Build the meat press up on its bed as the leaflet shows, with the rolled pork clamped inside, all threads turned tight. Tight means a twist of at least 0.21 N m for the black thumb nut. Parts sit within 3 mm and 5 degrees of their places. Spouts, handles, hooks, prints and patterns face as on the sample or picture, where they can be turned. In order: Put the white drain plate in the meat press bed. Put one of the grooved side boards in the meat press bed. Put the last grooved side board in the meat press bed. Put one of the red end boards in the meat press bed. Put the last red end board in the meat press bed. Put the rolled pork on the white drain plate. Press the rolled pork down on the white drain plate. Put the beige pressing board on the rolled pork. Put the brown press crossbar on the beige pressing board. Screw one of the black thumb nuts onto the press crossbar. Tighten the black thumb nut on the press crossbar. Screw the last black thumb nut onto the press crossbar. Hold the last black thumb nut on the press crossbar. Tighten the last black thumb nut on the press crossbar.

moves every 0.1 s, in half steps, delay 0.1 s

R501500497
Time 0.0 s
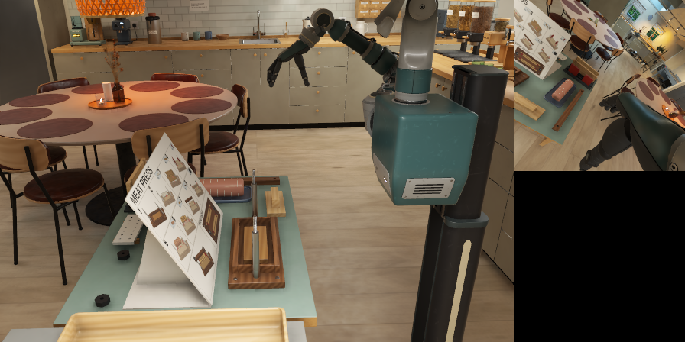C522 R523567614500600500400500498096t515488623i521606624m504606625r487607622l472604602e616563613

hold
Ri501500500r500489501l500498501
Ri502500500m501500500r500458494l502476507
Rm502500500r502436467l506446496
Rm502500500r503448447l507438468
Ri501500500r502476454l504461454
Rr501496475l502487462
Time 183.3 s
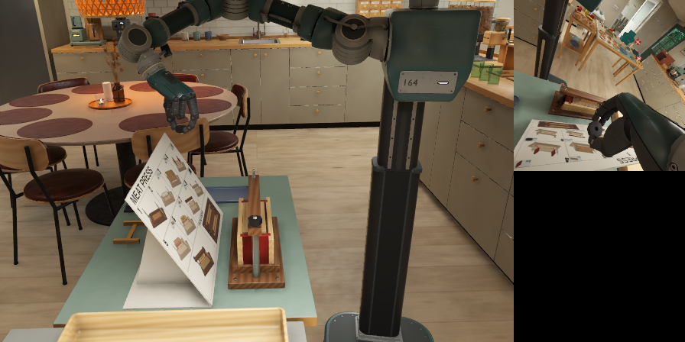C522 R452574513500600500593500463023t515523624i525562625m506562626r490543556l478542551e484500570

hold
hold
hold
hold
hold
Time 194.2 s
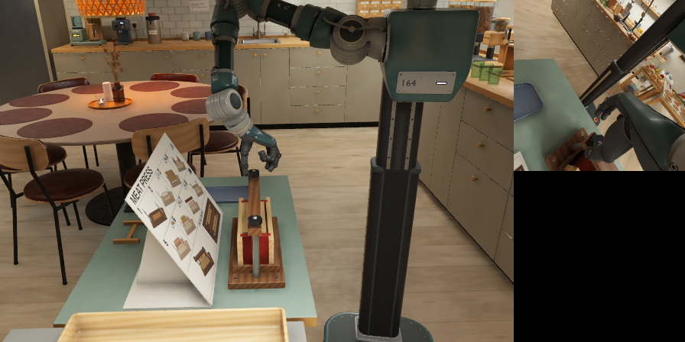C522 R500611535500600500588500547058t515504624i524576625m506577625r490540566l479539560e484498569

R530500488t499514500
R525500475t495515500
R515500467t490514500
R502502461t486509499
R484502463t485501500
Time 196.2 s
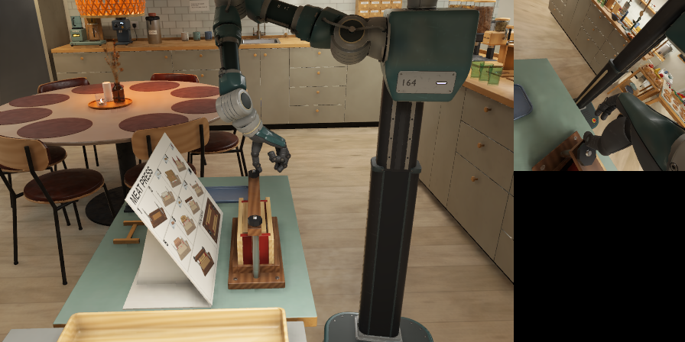C522 R506610532500600501589500546034t526527623i524576625m506577625r490540566l479539560e483500568

R464504473t486487501
R450500488t488480502
R446498503t495476503
R465496508t502481502
Rt505494501
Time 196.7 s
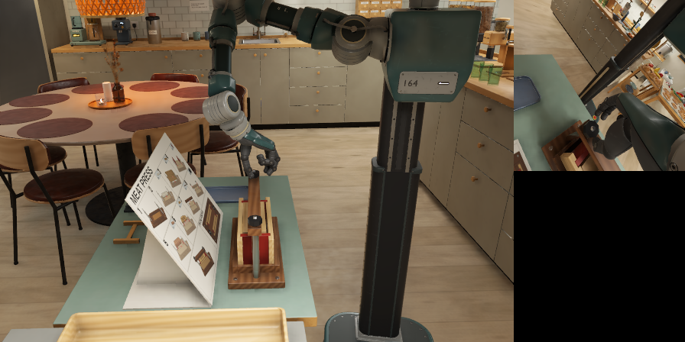C522 R499610527500600500588500547038t507523623i524576625m506577625r490540566l479539560e482503567

Rt506502500
R504498500t505505500
hold
Rt501502500
hold
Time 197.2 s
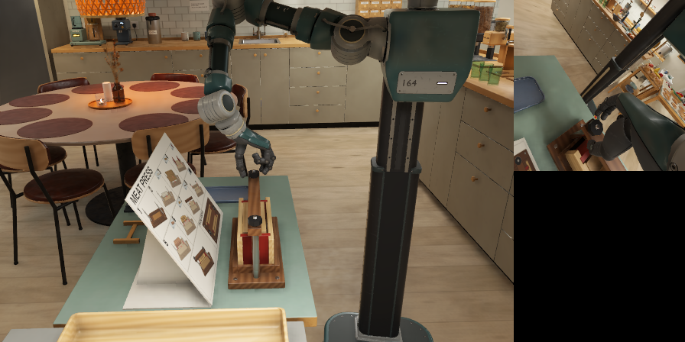C522 R496610528500600500588500547046t514516624i524576625m506577625r490540566l479539560e482502567

hold
R503500501500494500500
R502500499500484500500
R502500499500464500500
R503500498500448500500
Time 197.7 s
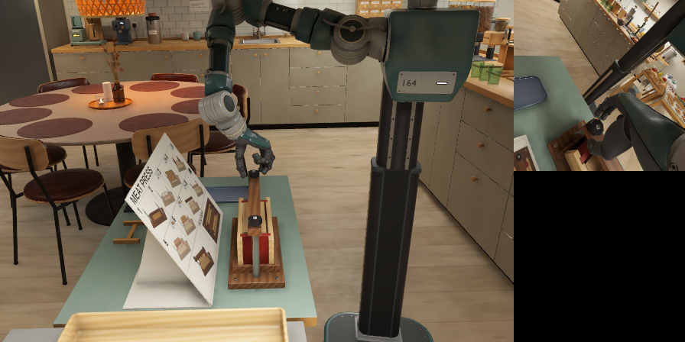C522 R495610528500600500584500555045t515517624i524576625m506577625r490540566l479539560e482503567

R504500500500444500500
R502500499500452500500
R503500501500472500500
R503500501
hold
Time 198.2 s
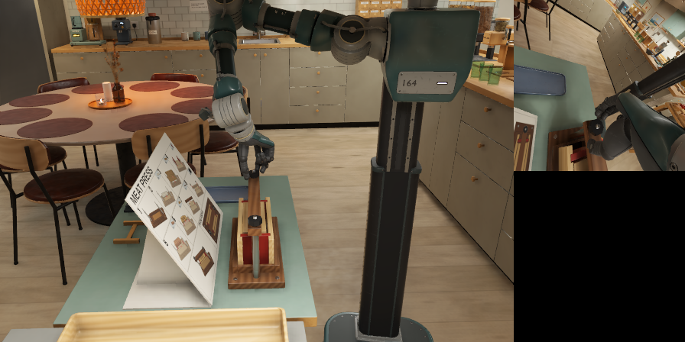C522 R495610528500600500557500582045t515517624i524576625m506577625r490540566l479539560e480506563

hold
R503500501500504500500t500505500i500495500m500495500
R501500502500508500500t500511500i500489500m500489500
R501498502500510500500t500511500i500488500m500488500
R503498501500510500500t500510500i500488500m500488500
R502498499500516500500t500509500i500494500m501500500
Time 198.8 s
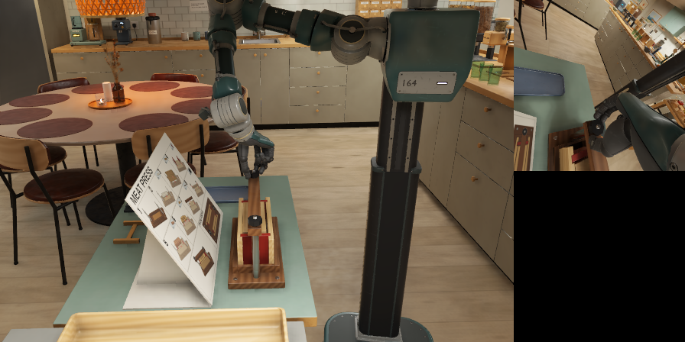C522 R495610528501600500561500579028t515525624i524567625m506568625r490540566l479539560e480506564

R501500497501526502500t501507498i499496498m500497498r500500499l500500499
R501500497501544502500t503517495i498492497m500492496r500500497l500500497
R502500499500560500500t505524491i497487495m499486494l501500497
R501500502498572501500r500500497
R501498502498578501500t504524492i498483495m499485495r500500497l501501497
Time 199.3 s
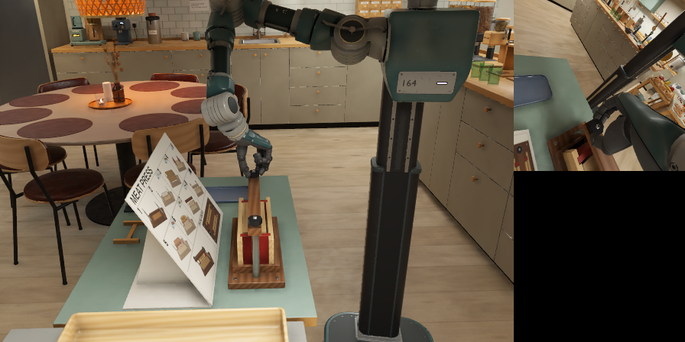C522 R495610528500600501583499556023t514528624i524566626m506566625r490540564l479539558e481503566

R501498502498576501500
R503498501500570500500m500486495r500500497
R503498501500560500500t504525491i497485495r500500497l500500498
R500500500498550501500
R501500502498542501500r499501497l500500498
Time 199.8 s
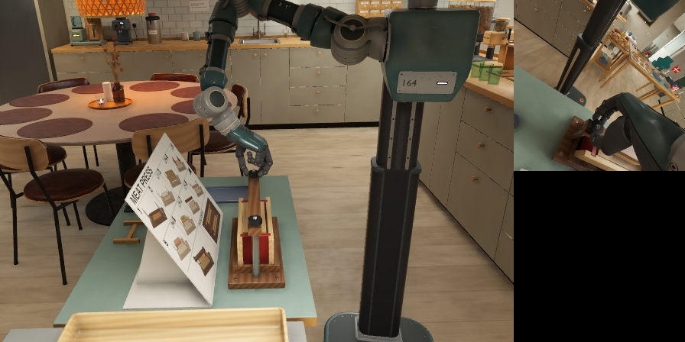C522 R496610528501600501600499493022t514528624i525565626m505565625r491540560l479540554e486498573

R501498502500534500500
R500498500500526500500
R500500500500520500500r500501499l500501499e508506521
hold
R501498502498504501500
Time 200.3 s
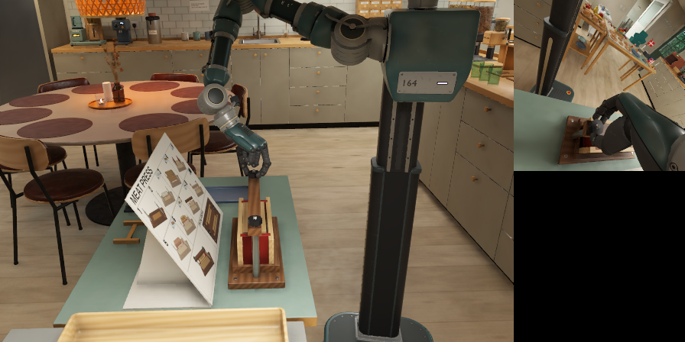C522 R495610528501600500593499463022t514528624i525565626m505565625r490540557l479540552e489496578

Rt505525491i497484495r500502499l500501499
hold
R502498499501500502500
R502498499501512502500e505504511
R501498502500526500500e512510528
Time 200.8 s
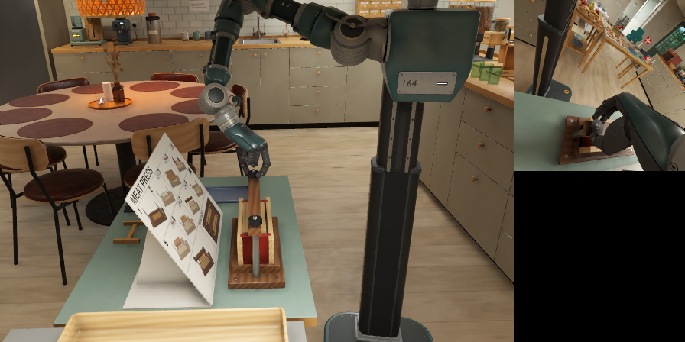C522 R495610528501600500592499461022t515528624i525565626m505565625r490543556l478542551e489496579

R501500502500534500500e519514542
R503500501500538500500e525518551
R503498501500542500500e529520555
R503500501501542502500e531520549
R503500501501540502500e530516545
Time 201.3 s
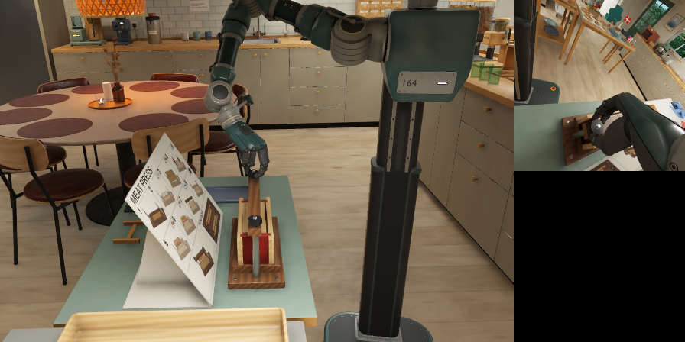C522 R495610528501600500575499434022t514528624i525565626m506565626r490543556l478542551e495500590

R503498501498538501500
R502500499498534501500
R502500499501528502500t509525491
R502498499501522502500
R502498499500516500500
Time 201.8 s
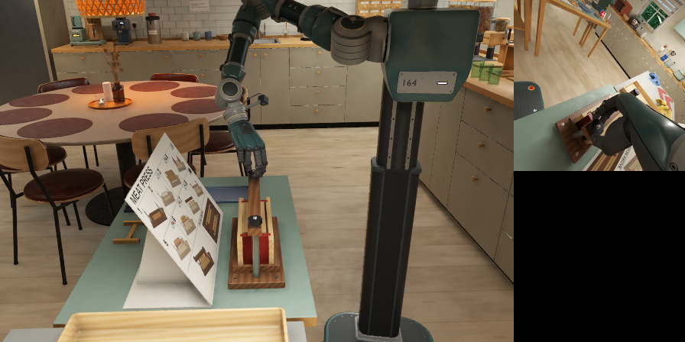C522 R495610528500600500550499413022t511528624i525565626m506566626r490543556l478542551e501501597

R500498500500510500500
Rt511525491
hold
hold
R502498499501514502500t512525491i496484494e510506513
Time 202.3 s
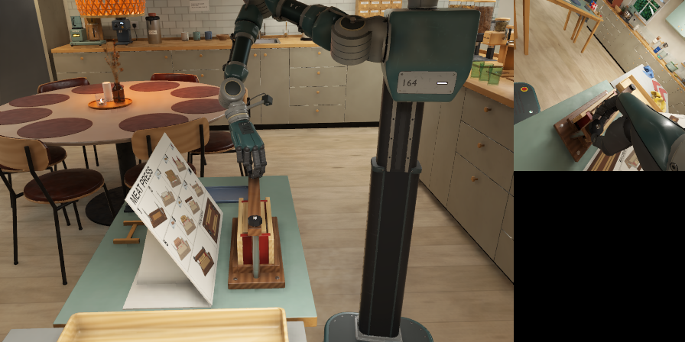C522 R495610528501600500543499410022t512528624i525565626m506566626r490543556l478542551e502500598

R502498499501526502500
R503498501500522500500
R502498499500516500500
R502498499500522500500
R501498502500532500500
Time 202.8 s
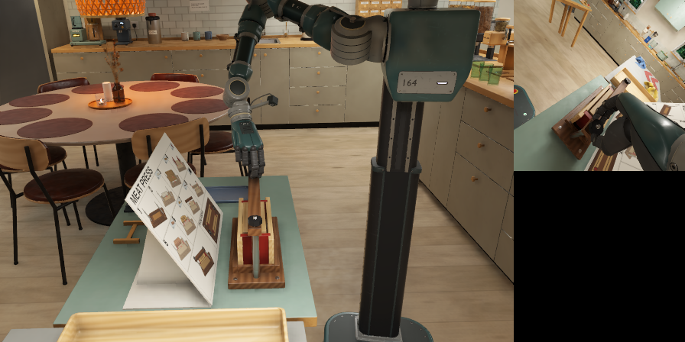C522 R495610528501600500530500405022t512528624i524565625m506565625r490543556l478542551e504500601

R503498501501534502500e512494509
R502500499501532502500t513525491
R500498500500524500500
R501498502500518500500t516526491
hold
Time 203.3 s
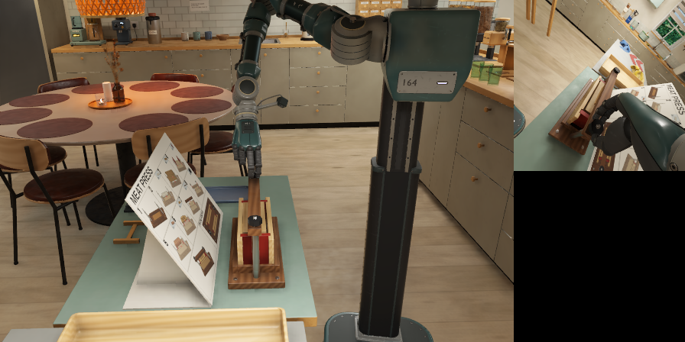C522 R495610528500600500506500400022t511528624i524564625m506565626r490543556l478542551e507499602

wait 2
Rt509513497i498492498m500493498
Rt499500500i500499500m500499500
Rt500499500i500501500m500501500
Rt501498500i500501500m500501500
R502500499500494500500t501498500i500502500m500502500
R502500499500482500500t501497500i499502500m500502500
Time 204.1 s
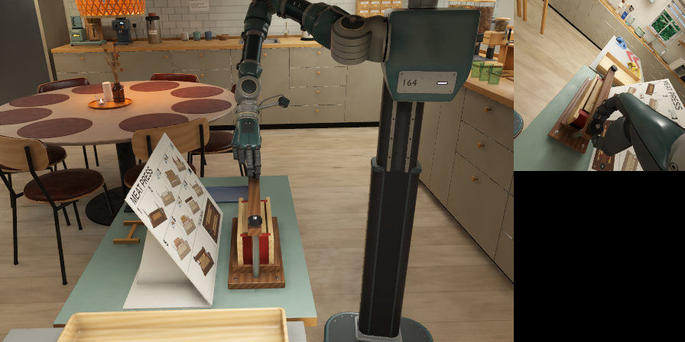C522 R495610528500600500501500400026t510527624i525567626m506568626r490543556l478542551e507498602

R502500499500458500500t502492500i499508499m500508499r500500503l500499503
R502500499500436500500t503492500i499511499m500508499r500499504
R501500497501420502500t503494500i499509499m500506499r500498507l501498506e472538489
R502498496503412501500t502497500i500503500
R502498496502410499500t502499500r499500504l500500503
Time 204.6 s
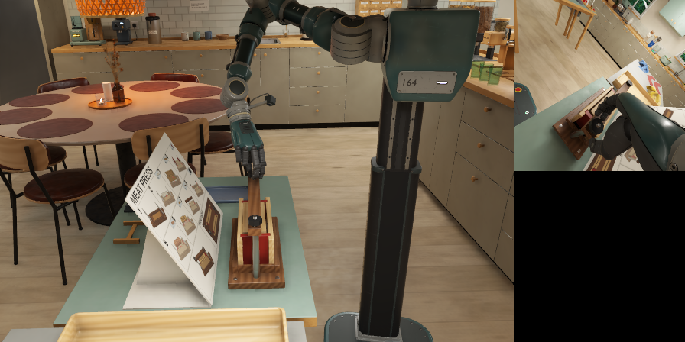C522 R495610529500600499544500410044t513518624i524577625m506576625r490541560l478540554e505505603

R502500496502412499500r500500502l500500502
R502500496502424499500i500499500r500500502l500500502
R503500498502440499500
R503498501500466500500r500500502
Rr500499501
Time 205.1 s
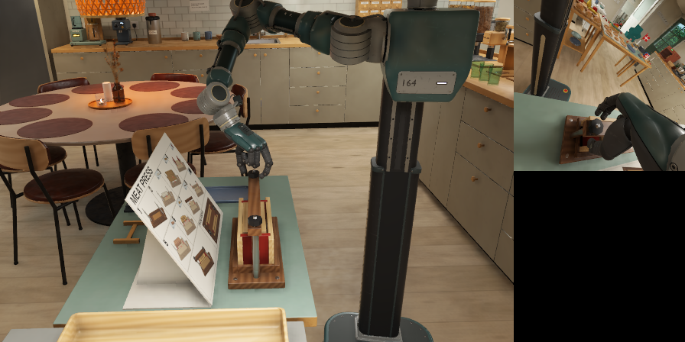C522 R495610528500600500593500463044t515517624i524577625m506577625r490541565l478539559e494511593

hold
hold
hold
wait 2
R502500496
hold
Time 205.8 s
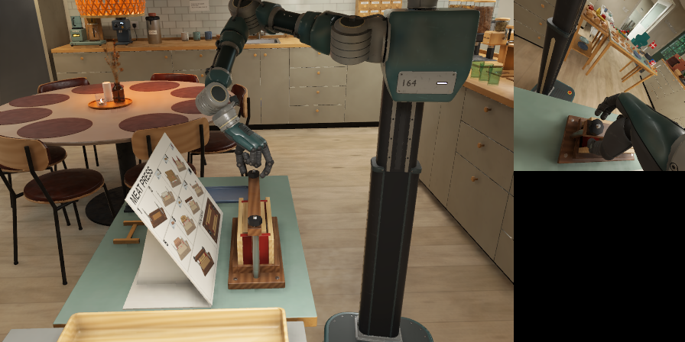C522 R495610528500600500595500468044t515517624i524577625m506577625r490540566l479539559e493511592

hold
hold
R502500499500496500500t500502500i500498500m500497500
R502500499500494500500t500508500i500492500m500492500
R502500496500498500500t500511500i500489500m500488500
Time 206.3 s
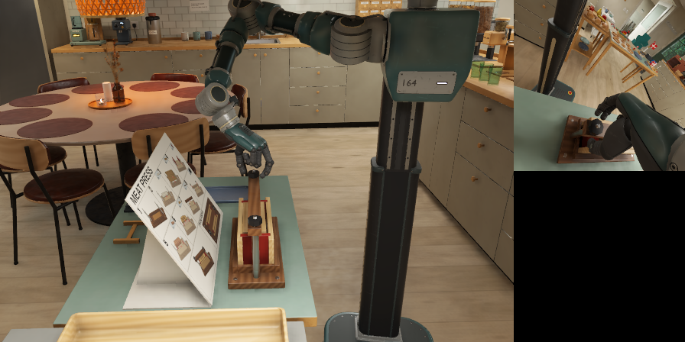C522 R495610528500600500595500469042t515518624i524576625m506575625r490540566l479539559e493511592

R502498496500506500500t500510500i500489500m500488500
R503498498500514500500t500509500i500489500m500488500
R503500501500522500500t500501499i499498499m500499499
R500500500500534500500t502512497i498495498m500496497r500501498l500500499
R500500500500544500500t504523492i498491496m499492494r500500497l501500497
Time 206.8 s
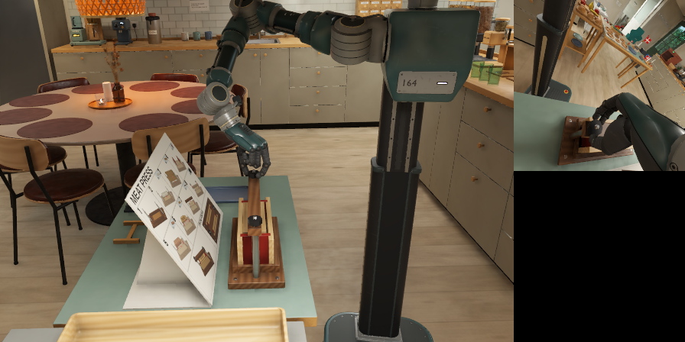C522 R495610528500600500591500458025t514526624i524566626m506565626r490540566l479539559e494511593

R503500501500550500500t504525491i498488496m499489495
R504498500500552500500t506525491i498486496m499488495r500500497
R504498500500548500500t508524492r500500497l500500498
R502498499500540500500t511523492m500487495l500500498e518486514
R502498499501534502500t514524492i498489497r500500497l500501498
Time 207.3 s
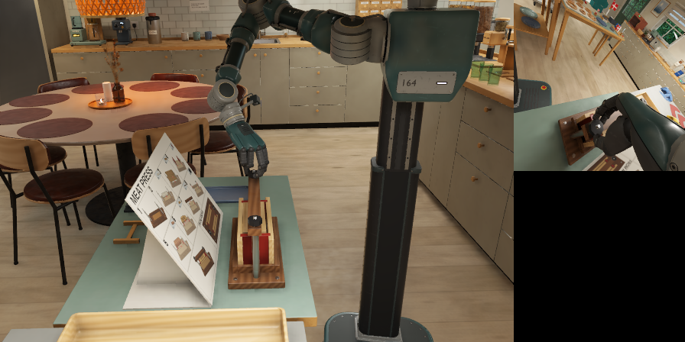C522 R495610528501600500564499423020t507529623i524564625m506565625r490540561l479540555e500508600

R501498497501528502500
R499498498500522500500t518525492m499486495r500501497l500501498
R500498500500518500500
Rt520525491i496490496l500501498
Rt521525491m498485494r499501498
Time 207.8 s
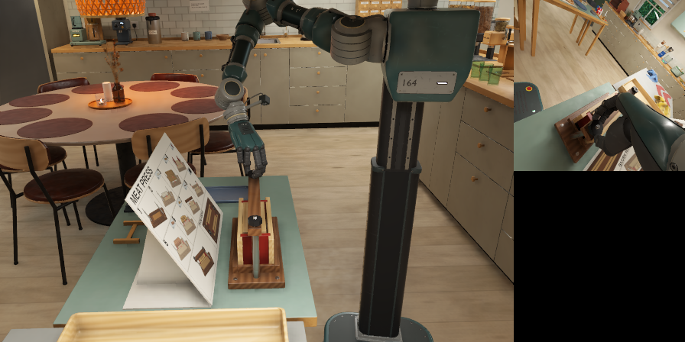C522 R495610528501600500548500412020t506530623i525563625m507566625r490541558l479541553e503505602

hold
hold
Rt512513497i499494498m499492497
R502496499t499500500i500499500m501500500r501500501
R502494499t499499500i500501500m501501500
R502488499t500498500i500501500m501502500
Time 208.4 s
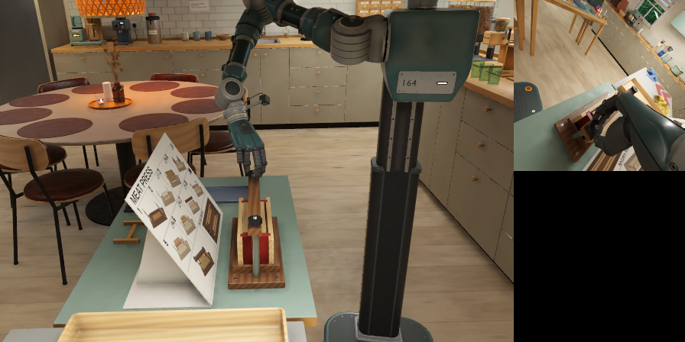C522 R495610528501600500548500412022t505528623i525565625m507567626r490541557l478542551e503505602

R502472499t501498500i500502500m500502500
R502456499498502501500t501497500i500502500m500502500
R503438498t504491501i499508500m500507500r499499502l500498502
R503426498t506488501i499512500m500511500r499499504l501498503
R503428498t507490501m499509500l500498506e533462508
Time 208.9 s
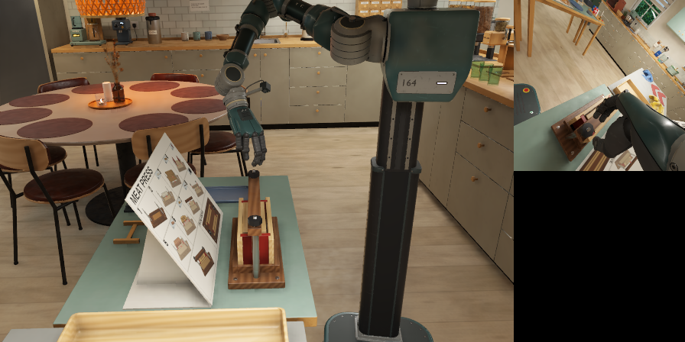C522 R495599528500600500546499411034t508522624i525571625m507572626r490541558l478540553e509500604

R502442499e525470503
R501464497t503498500r500501504e515486505
R501482497t502499500l501500502e505498504
Rl501500502e498504501
R502498499r500500502
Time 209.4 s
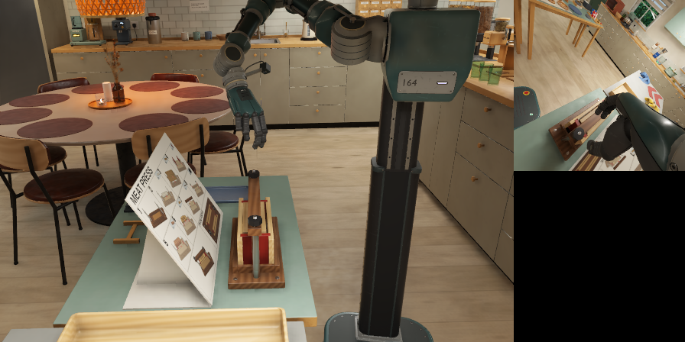C522 R495587528500600500547499412049t514515624i524579625m506579626r490541564l479539558e515494606

hold
Rr500499501
Rr500499501
hold
hold
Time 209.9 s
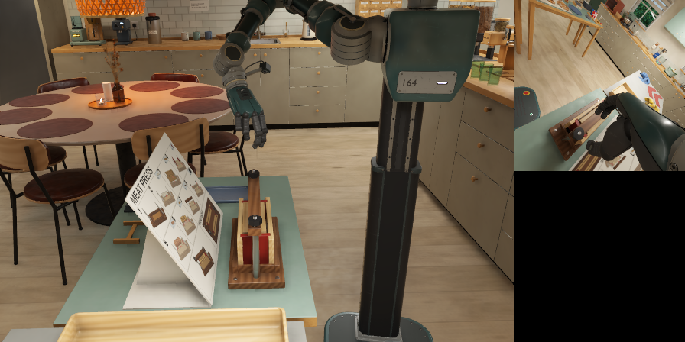C522 R495587528500600500547499412050t515514624i524579625m506579626r490540566l479539559e516494606

hold
hold
hold
hold
hold
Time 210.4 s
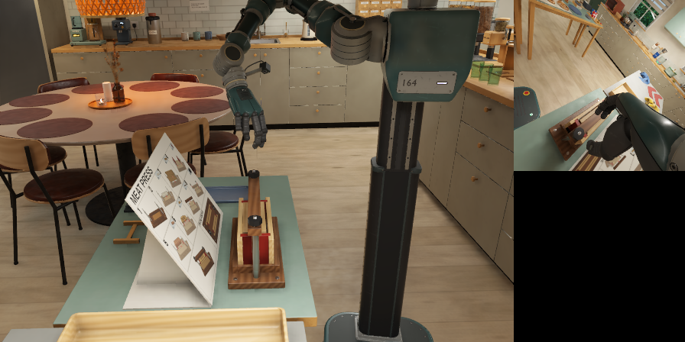C522 R495587528500600500547499412050t515514624i524579625m506579626r490540566l479539559e516494606

done
